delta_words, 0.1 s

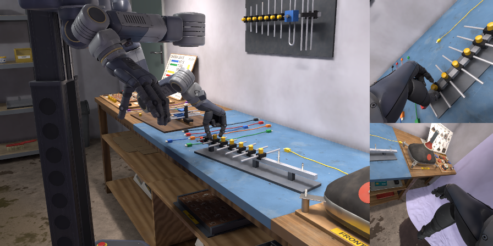R -102 188 821, 0 100 0, 91 0 -42, 96, tips 15 -12 123, 21 106 124, 4 106 125, -13 107 122, -28 104 102. L 97 372 1292, 1 100 3, -93 2 -37, 15, tips 15 -26 124, 15 -67 126, 7 -44 70, -10 -40 62, -21 -39 56. Base. Camera 452, -1 24 97, 100 4 0

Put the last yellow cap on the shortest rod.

R right 0 tipaway 0 L up 20 open 1t500500500i500500500m500500502r500499503l500499502 B500500500
